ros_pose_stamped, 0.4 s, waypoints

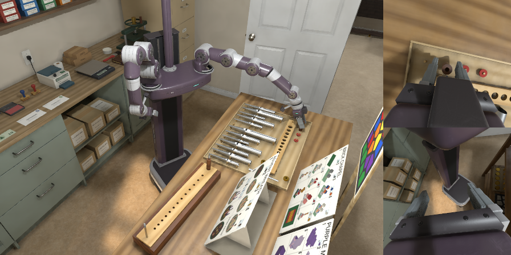R 147 -261 150, -56 48 -68, 65 76 0, 94. L 632 544 59, 39 24 -89, 52 -85 0, 44. Base. Camera 1432 -744 1147, -66 40 -63, 52 85 0
right_pose: {position: {x: 0.1473, y: -0.2612, z: 0.1504}, orientation: {x: -0.317, y: -0.859, z: -0.138, w: 0.376}}
right_gripper: {position: 0.0940}
left_pose: {position: {x: 0.6324, y: 0.5444, z: 0.0595}, orientation: {x: -0.936, y: -0.264, z: -0.225, w: 0.065}}
left_gripper: {position: 0.0444}
base: {forward: 0.0000, left: 0.0000, turn_left: 0.000}

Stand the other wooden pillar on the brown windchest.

left_pose: {position: {x: 0.6331, y: 0.5442, z: 0.0591}, orientation: {x: -0.936, y: -0.264, z: -0.225, w: 0.065}}
left_gripper: {position: 0.0094}
base: {forward: 0.0000, left: 0.0002, turn_left: 0.000}
